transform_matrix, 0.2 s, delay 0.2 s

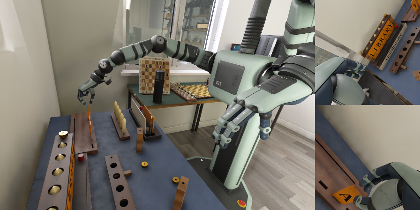R 712 -294 114, 0 0 -100, 100 0 0, 17, tips 12 25 104, 20 54 105, 5 54 105, -8 34 55. L 474 356 310, 1 0 -100, -97 26 -1, 81, tips 13 10 103, 18 -89 104, 3 -89 105, -11 -90 102. Base. Camera 729 503 463, -42 -81 -41, -90 42 10
right matrix: -0.002 1.000 -0.002 0.712 1.000 0.002 -0.004 -0.294 -0.004 -0.002 -1.000 0.114; gripper: 0.017; thumb: 0.012 0.025 0.104; index: 0.020 0.054 0.105; middle: 0.005 0.054 0.105; ring: -0.008 0.034 0.055
left matrix: -0.255 -0.967 0.008 0.474 -0.967 0.255 -0.001 0.356 -0.001 -0.008 -1.000 0.310; gripper: 0.081; thumb: 0.013 0.010 0.103; index: 0.018 -0.089 0.104; middle: 0.003 -0.089 0.105; ring: -0.011 -0.090 0.102
base: 0.000 0.000 0.000

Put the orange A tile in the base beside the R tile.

right matrix: -0.002 1.000 -0.006 0.712 1.000 0.002 -0.007 -0.294 -0.007 -0.006 -1.000 0.095
left matrix: -0.255 -0.967 0.007 0.474 -0.967 0.255 -0.001 0.356 -0.001 -0.007 -1.000 0.309
